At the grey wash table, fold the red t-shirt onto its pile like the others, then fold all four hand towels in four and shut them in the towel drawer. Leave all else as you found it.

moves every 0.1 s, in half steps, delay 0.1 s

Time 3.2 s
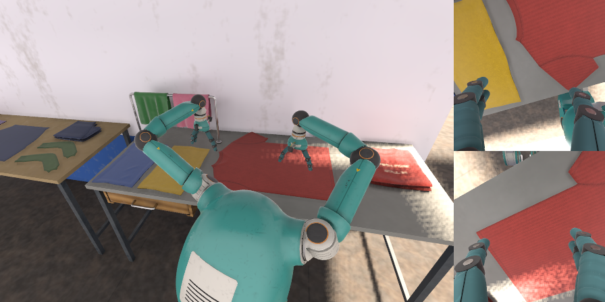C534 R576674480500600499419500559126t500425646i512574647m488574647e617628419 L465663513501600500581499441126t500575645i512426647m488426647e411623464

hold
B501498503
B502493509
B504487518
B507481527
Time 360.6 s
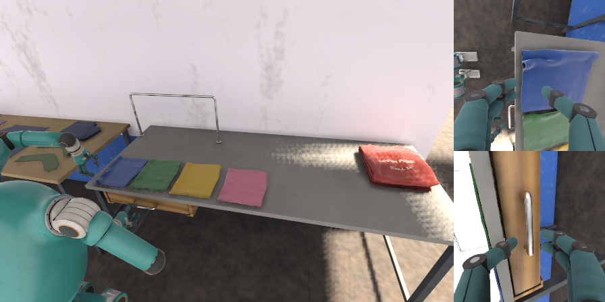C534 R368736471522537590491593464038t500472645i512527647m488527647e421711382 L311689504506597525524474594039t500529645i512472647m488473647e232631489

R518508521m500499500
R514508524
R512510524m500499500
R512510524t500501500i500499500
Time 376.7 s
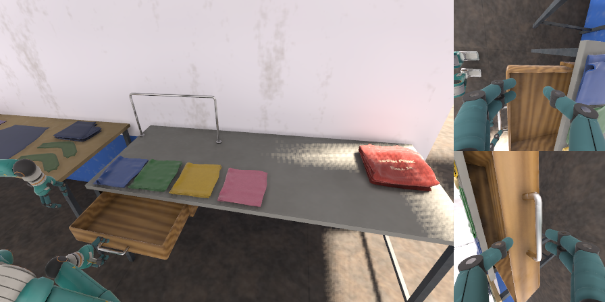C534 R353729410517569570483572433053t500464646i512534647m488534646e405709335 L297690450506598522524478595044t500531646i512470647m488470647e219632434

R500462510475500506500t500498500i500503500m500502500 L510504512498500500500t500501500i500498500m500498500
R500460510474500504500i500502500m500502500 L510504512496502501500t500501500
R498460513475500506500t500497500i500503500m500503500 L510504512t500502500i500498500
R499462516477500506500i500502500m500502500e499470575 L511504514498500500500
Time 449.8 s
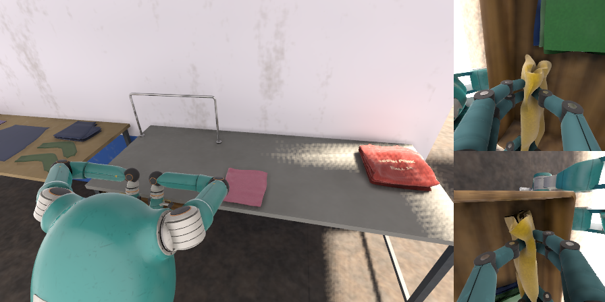C534 R408727438491593465478463410007t500488644i512511647m488514646e485671437 L377727446491593464522537590007t500510644i512486646m488487648e309656461

R506524523510500498500 L504526524510500498500
R504524524510500496500 L506524521510500498500
R506522523511500496500 L506522523510500496500
R506520523512500498500 L506520525511500496500
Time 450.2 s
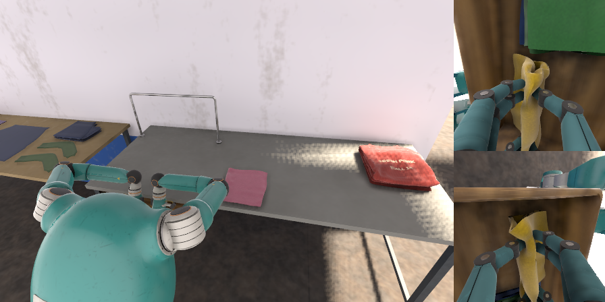C534 R409733443493595471477470407008t500488644i512511647m488514646e484671437 L378733451492595470523531592007t500511644i512486646m488487648e310658461

R506518523510500498500 L506518523512500498500
R506518523508500499500 L506518521510500498500
R506516521510500498500 L504516522508500499500
R505514519510500496500 L503514520508500499500
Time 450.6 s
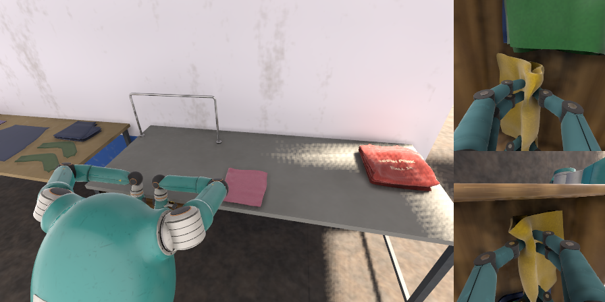C534 R411738449494598479477478405008t500487644i512511647m488514646e484672437 L380737457494597478523523595007t500511644i512486645m488488647e311660461

R505512517508500497500 L505512517508502499500e503498504
R503510516506500499500 L504510513508500497500i500507498
R502508514506500499500 L502508514508500499500
R502506512506500499500 L502506512506500499500
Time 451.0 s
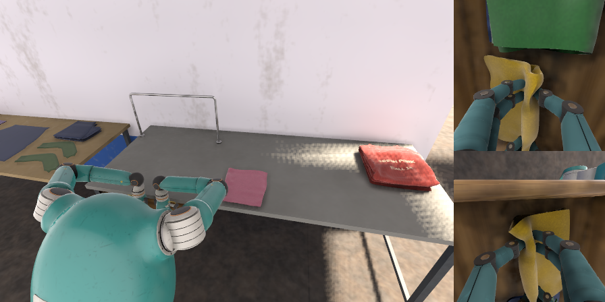C534 R412740453496599484477483404008t500487644i512510647m488514646e483672437 L380739460496598483524517596007t500511644i512486645m488488647e311660461

R504504510504500499500 L502506510504500499500
R503504508504500499500 L501504508
L501502504502500500500
R500502502 L500500502
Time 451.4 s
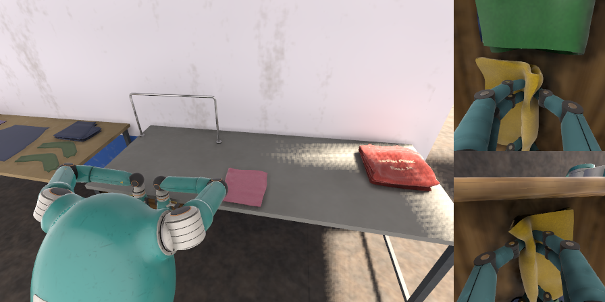C534 R412741455496599487477486404008t500487645i512510647m488513646e483672437 L381741462496599485524515596007t500511645i512486645m488488647e312661461

hold
R500500500
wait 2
L500502500502500500500
R500500500502500500500t500511496 L500502500504500499500t500490496i500506498
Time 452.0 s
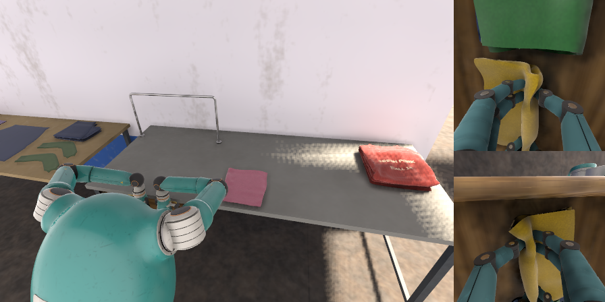C534 R412741455496599487477486404008t500487645i512510647m488513646e483672437 L381741462496599486524514596007t500511645i512486645m488488647e312661461

R500500500506500499500t500510496i500490496m500494498 L500500500504500497500t500491496i500505498m500510496
R500500500508500499500i500491496 L500500500506500497500t500492497i500504499
R500502502508500499500t500507497i500494497m500496498 L500502502508500499500t500495498i500503499m500506497
R500502502508500497500t500500499i500502499m500501500 L500502502508500499500t500501500i500499501m500500499
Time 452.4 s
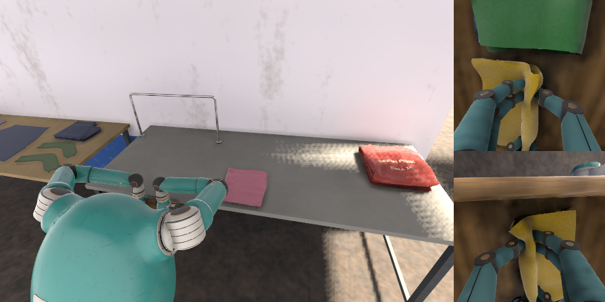C534 R412741455497600491477490403008t500487645i512510647m488513646e484672437 L381741462497599490524510597008t500512645i512486646m488488647e311661461

R501500504508500497500t500494501i500507500m500505501 L501502504508500499500t500507500i500496501m500494499
R501500504508500499500i500507500m500504501 L501500504508500499500t500506500i500497501m500496499
R501502504508500499500t500491500i500511500m500508500 L503500504510500498500t500510500i500492500m500491499
R501500504508500499500i500506500m500504500 L503500504510500496500t500505500i500495500m500495500
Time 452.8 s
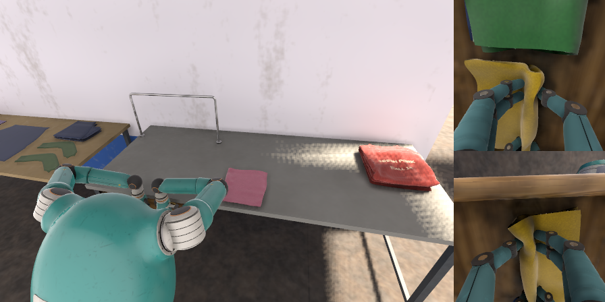C534 R413741456499600497476497403019t500481646i512517646m488518647e484671437 L381741463498600496524504597018t500518645i512483647m488483646e310661460

R501500506510500498500t500492500i500508500m500507500 L501500504508500497500t500507500i500492500m500492500
R501500506510500496500t500496500i500504500 L501500506508500499500t500503500i500496500m500496500
R501500506510500496500t500495500i500505500m500506500 L501500506510500498500t500506500i500494500m500494500
R501500506512500498500t500497500 L501500506512500498500t500504500
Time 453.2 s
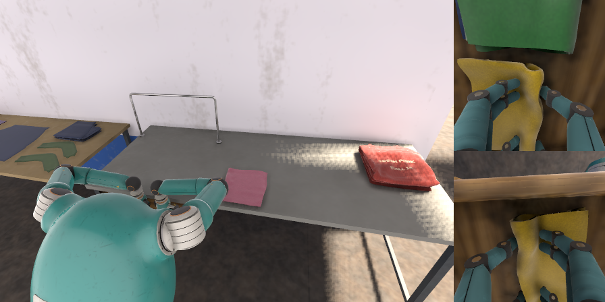C534 R413741457501600504476504403034t500473645i512525646m488525647e484671437 L382741465500600503524497597032t500525645i512476647m488476646e309661460

R503500508516500497500 L502500510516500497500
R504498511519500495500 L502500512519500495500
R502498514521500494500i500501500 L502500514521500494500
R502498512521500494500 L502498514521502494500
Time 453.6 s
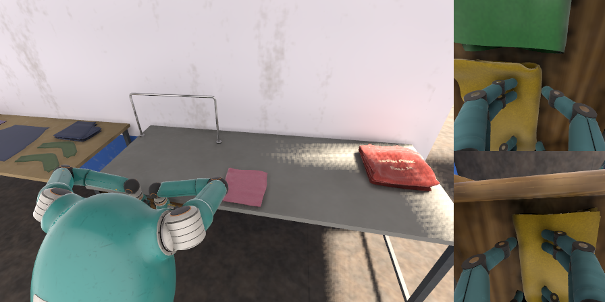C534 R414741460504599517477517404039t500471645i512527646m488527646e483670438 L382741467504599516524484596039t500529645i512472647m488473646e308662459

R504498510519500495500 L502498510520502497500
R503494506515500495500 L501494504518500497500
R500482502 L502482502e498490502
R500470500 L502470502
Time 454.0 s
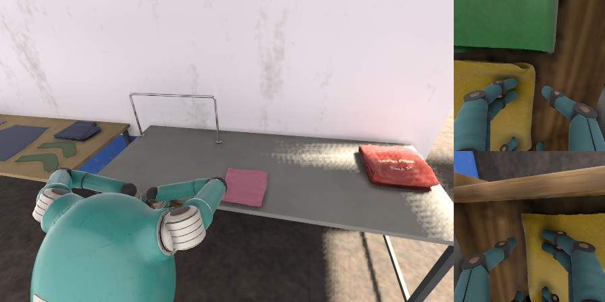C534 R414739462507595530478530407040t500471645i512528646m488528646e483669438 L383739469507595529523470592040t500529645i512472647m488472646e307662458

R500462500 L502462500498500500500
R500456498496500501500t500499500i500501500m500501500 L500456498496500501500t500501500i500499500m500499500
R499452494492500503500e508468509 L499452496492500501500
R501450492490500504500t500498500i500502500m500502500 L501450492488500502500t500502500i500498500m500498500
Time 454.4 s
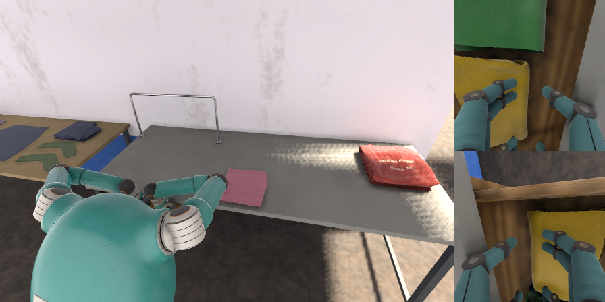C534 R414730461506596527477528407041t500470645i512529647m488528646e484663440 L383729469506596526524473593041t500530645i512472647m488472646e306656459

R502450489488500502500 L502448489488500502500
R502448489486500502500t500498500i500502500m500503500 L504446489488500502500t500503500i500497500m500497500
R505446491486500502500t500498500i500502500 L504446489489500504500t500502500i500498500e510460510
R505446491488500502500t500497500i500503500m500504500 L507446491489500504500t500503500i500497500m500496500e510462510
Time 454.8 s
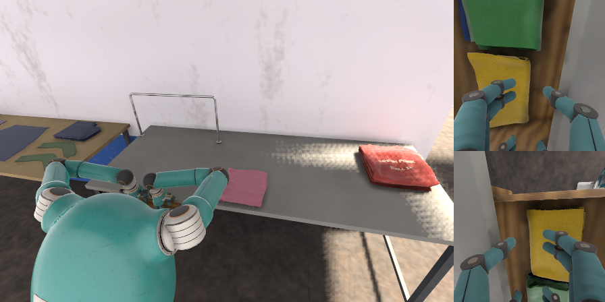C534 R415718459504598518477518404045t500468645i512530647m488531646e486657441 L383718466504598518524482595046t500532645i512469647m488469646e306648461

R508444490488500502500t500497500i500503500 L511446494486500502500
R511446492489500504500t500496500i500504500m500504500 L513446494486500502500t500503500i500496500m500496500
R513448494489502504500 L513448494489500504500t500503500
R513454496490500502500 L513454496490500504500
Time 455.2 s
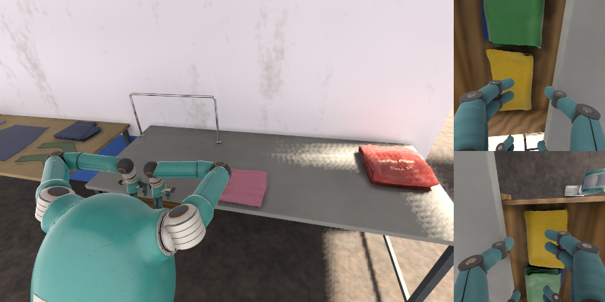C534 R417706457502600509476510403053t500465645i512534646m488534646e490651441 L385706464502600509525491597052t500535645i512466647m488466646e309642463

R510466498492500501500 L512466498492498501500
R506480499i500501500 L508480499
R504492499498500500500 L502492500498500500500
hold
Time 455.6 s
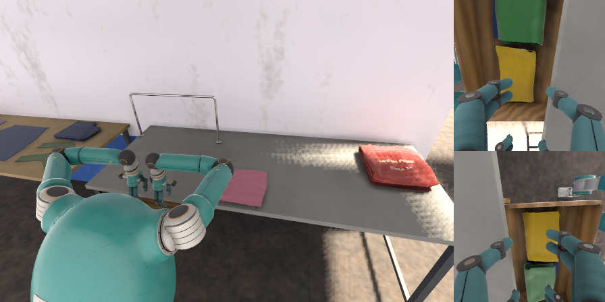C534 R419701456501600506476506403054t500464645i512535646m488535646e491649441 L387701464501600505524495597054t500536645i512465647m488465646e311640464

R500500500 L500500500
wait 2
B500497500
B500493500
B500489500
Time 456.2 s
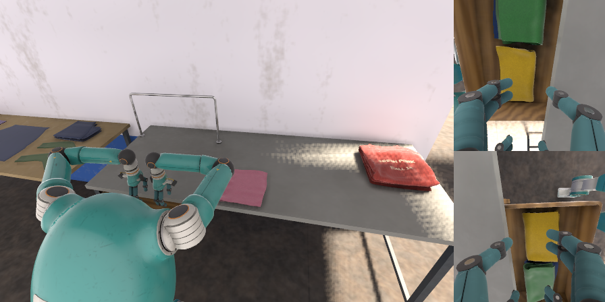C534 R420701456501600506476506403054t500464645i512535646m488535646e492649440 L388701464501600505524495597054t500536645i512465647m488465646e313640463

R502500500 B500485500
B500481500
B500478500
B500474500
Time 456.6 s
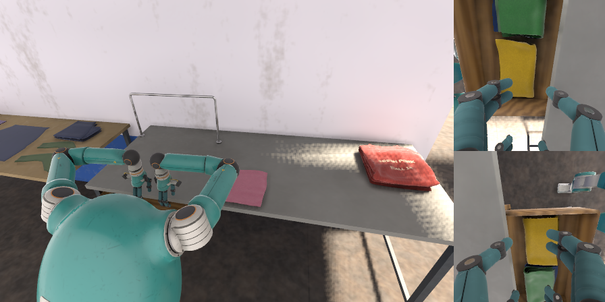C534 R426701454501600506476506403054t500464645i512535646m488535646e500649438 L395701462501600505524495597054t500536645i512465647m488465646e320640462

B500471500
B500469500
B500467500
B500465499
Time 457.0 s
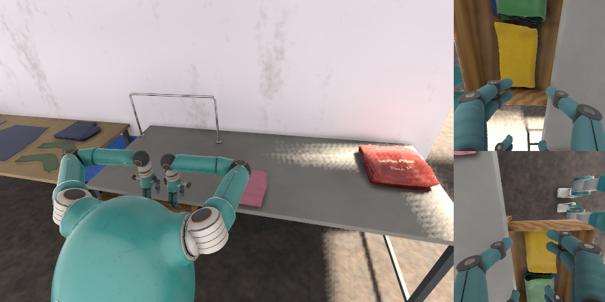C534 R441701451501600506476506403054t500464645i512535646m488535646e514649435 L409701458501600505524495597054t500536645i512465647m488465646e334640458

B500464499
B500463500
B499463500
B499464500
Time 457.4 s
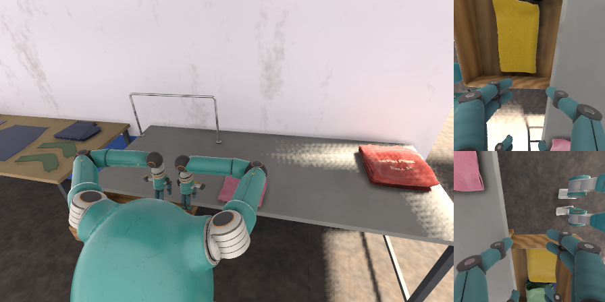C534 R455701447501600506476506403054t500464645i512535646m488535646e530649431 L424701455501600505524495597054t500536645i512465647m488465646e350640454

B500465500
L500500500 B500466500
B500468500
B500470500
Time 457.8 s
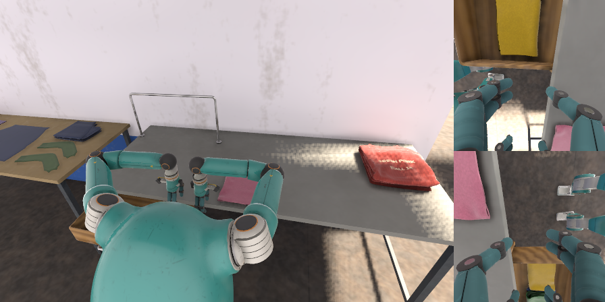C534 R472701443501600506476506403054t500464645i512535646m488535646e544649427 L441701451501600505524495597054t500536645i512465647m488465646e365640451

B500473500
B500477500
B500480500
L498500500 B500484500
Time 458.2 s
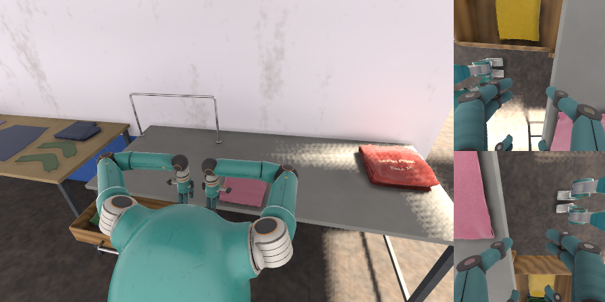C534 R481701440501600506476506403054t500464645i512535646m488535646e555649425 L450700448501600505524495597054t500536645i512465647m488465646e375640448

B500488500
B500492500
hold
hold
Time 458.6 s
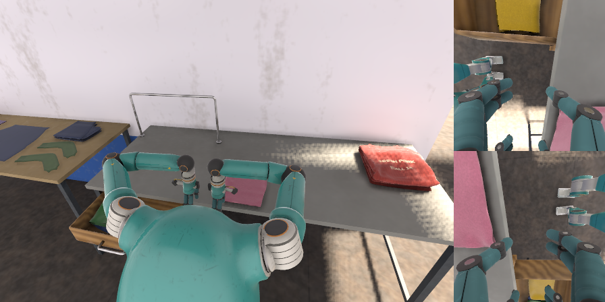C534 R486701439501600506476506403054t500464645i512535646m488535646e558649424 L455700447501600505524495597054t500536645i512465647m488465646e379640447

hold
R505498507t500499500m500501500 L505498505t500501500i500499500m500499500
R517494513t500498500i500502500m500502500 L517494513t500502500i500498500m500498500
R531488525498500500500 L531488527498500500500
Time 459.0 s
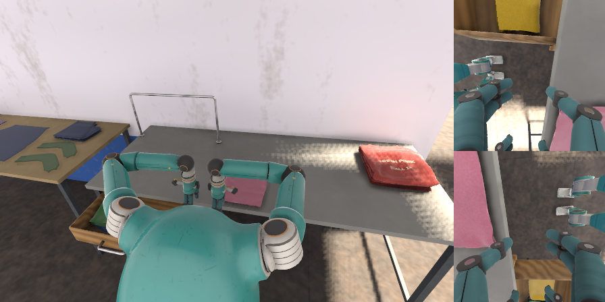C534 R487700441501600506476506403055t500463645i512535646m488536646e559648423 L456700448501600505524495597055t500537645i512465647m488464646e380640448

R541486539t500497500i500503500m500503500 L541486539t500503500i500497500m500497500
R549484550498500500500t500498500 L549486548498500500500t500502500
R556486555498500500500t500497500i500503500m500503500 L556486553t500503500i500497500m500497500
R559488557498500500500 L559490557498500500500
